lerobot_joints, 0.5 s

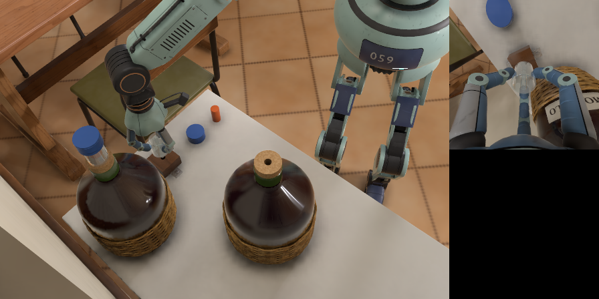R joints 45 64 52 7 59 -59, 453 -476 102, 0 0 -100, 98 19 0, 34, tips 0 -27 146, 22 13 146, -20 12 146. Torso joints 265. Base. Camera 939 -53 980, -49 -25 -84, -32 94 -9
{"j1.pos": 44.6, "j2.pos": 63.7, "j3.pos": 52.1, "j4.pos": 7.0, "j5.pos": 58.5, "j6.pos": -58.8, "grip.pos": 24, "thumb_x.pos": 0.0, "thumb_y.pos": -26.5, "thumb_z.pos": 146.3, "index_x.pos": 22.3, "index_y.pos": 12.7, "index_z.pos": 145.8, "middle_x.pos": -20.0, "middle_y.pos": 11.8, "middle_z.pos": 146.1, "t1.pos": 265.0, "forward.pos": 0.0, "left.pos": 0.0, "turn_left.pos": 0.0}

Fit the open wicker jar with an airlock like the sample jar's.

{"j1.pos": 42.2, "j2.pos": 51.7, "j3.pos": 60.0, "j4.pos": 6.3, "j5.pos": 62.8, "j6.pos": -54.6, "grip.pos": 14, "thumb_x.pos": 0.0, "thumb_y.pos": -11.2, "thumb_z.pos": 140.4, "index_x.pos": 5.4, "index_y.pos": 2.7, "index_z.pos": 137.8, "middle_x.pos": -1.6, "middle_y.pos": 1.1, "middle_z.pos": 137.2, "t1.pos": 265.0, "forward.pos": 0.0, "left.pos": 0.0, "turn_left.pos": 0.0}
